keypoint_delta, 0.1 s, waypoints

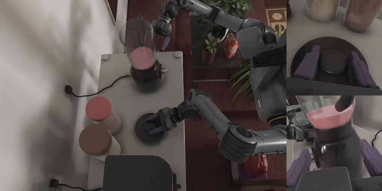R -89 1071 706, -42 11 -90, -91 0 42, 94. L -120 1184 338, -88 44 -21, -23 0 97, 54. Base. Camera 2688, -12 92 38, 99 13 0

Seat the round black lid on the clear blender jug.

R500500500 L500500499503499488497500516 B500500500
